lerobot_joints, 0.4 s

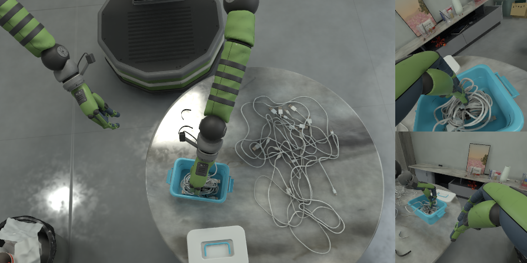R joints 29 46 32 110 -6 -15 -15, 701 -123 698, 16 49 -86, 97 9 23, 11, tips 17 23 147, 15 64 144, 6 34 82. L joints 11 84 30 45 118 -23 -165, 897 102 543, 5 -14 -99, -97 25 -8, 0, tips 13 -33 146, 15 -43 144, 6 -35 77. Torso joints 275. Camera 1185 122 1777, -36 1 -93, 9 100 -3
{"right_j1.pos": 28.8, "right_j2.pos": 46.3, "right_j3.pos": 31.6, "right_j4.pos": 110.4, "right_j5.pos": -6.5, "right_j6.pos": -15.4, "right_j7.pos": -15.4, "right_grip.pos": 10, "right_thumb_x.pos": 16.7, "right_thumb_y.pos": 22.7, "right_thumb_z.pos": 146.6, "right_index_x.pos": 15.2, "right_index_y.pos": 64.3, "right_index_z.pos": 143.8, "right_middle_x.pos": 5.9, "right_middle_y.pos": 34.1, "right_middle_z.pos": 82.3, "left_j1.pos": 10.5, "left_j2.pos": 84.0, "left_j3.pos": 30.5, "left_j4.pos": 44.7, "left_j5.pos": 118.0, "left_j6.pos": -22.5, "left_j7.pos": -164.6, "left_grip.pos": 0, "left_thumb_x.pos": 13.1, "left_thumb_y.pos": -33.1, "left_thumb_z.pos": 146.3, "left_index_x.pos": 15.4, "left_index_y.pos": -42.8, "left_index_z.pos": 143.5, "left_middle_x.pos": 6.3, "left_middle_y.pos": -34.5, "left_middle_z.pos": 76.8, "t1.pos": 275.4}

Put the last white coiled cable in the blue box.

{"right_j1.pos": 28.8, "right_j2.pos": 46.3, "right_j3.pos": 31.6, "right_j4.pos": 110.4, "right_j5.pos": -6.5, "right_j6.pos": -15.4, "right_j7.pos": -15.4, "right_grip.pos": 9, "right_thumb_x.pos": 15.2, "right_thumb_y.pos": 17.2, "right_thumb_z.pos": 144.6, "right_index_x.pos": 15.1, "right_index_y.pos": 64.1, "right_index_z.pos": 143.8, "right_middle_x.pos": 6.0, "right_middle_y.pos": 34.0, "right_middle_z.pos": 82.6, "left_j1.pos": 10.6, "left_j2.pos": 85.3, "left_j3.pos": 29.9, "left_j4.pos": 44.0, "left_j5.pos": 117.1, "left_j6.pos": -21.4, "left_j7.pos": -164.5, "left_grip.pos": 0, "left_thumb_x.pos": 17.2, "left_thumb_y.pos": -67.2, "left_thumb_z.pos": 140.3, "left_index_x.pos": 21.4, "left_index_y.pos": -14.3, "left_index_z.pos": 125.5, "left_middle_x.pos": 7.2, "left_middle_y.pos": -34.6, "left_middle_z.pos": 73.2, "t1.pos": 275.5}
